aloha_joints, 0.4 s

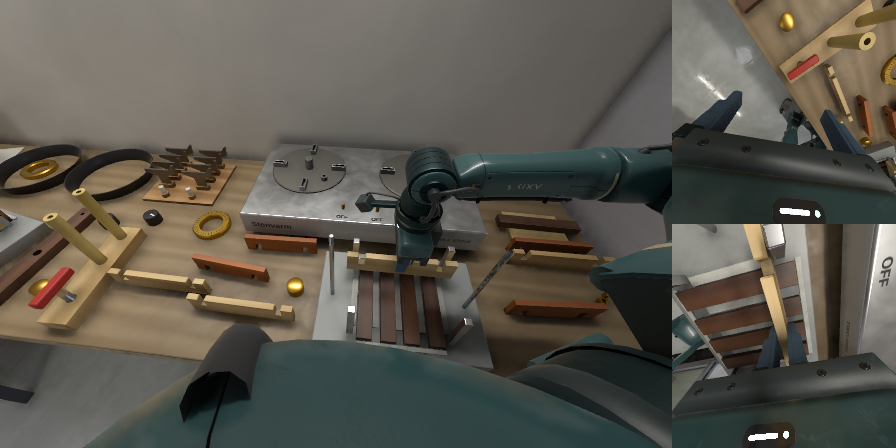R joints 76 64 -90 130 -102 84 0, 338 -233 888, 0 1 -100, 91 -41 0, 11. L joints 123 69 -118 91 101 -93 38, 451 430 1038, 0 0 -100, 32 -95 0, 110. Torso joints 390. Base. Head -18 48. Camera 104 -24 1316, 64 -21 -74, -31 -95 0
[2.145, 1.207, -2.058, 1.595, 1.764, -1.620, 0.671, 1.00, 1.335, 1.121, -1.571, 2.266, -1.788, 1.466, 0.008, 0.10, 0.390, 0.000, 0.000, 0.000, -0.314, 0.836]

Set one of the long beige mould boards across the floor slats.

[2.146, 1.207, -2.057, 1.595, 1.764, -1.620, 0.671, 1.00, 1.333, 1.112, -1.574, 2.257, -1.793, 1.471, 0.008, 0.00, 0.390, 0.000, 0.000, 0.000, -0.314, 0.837]
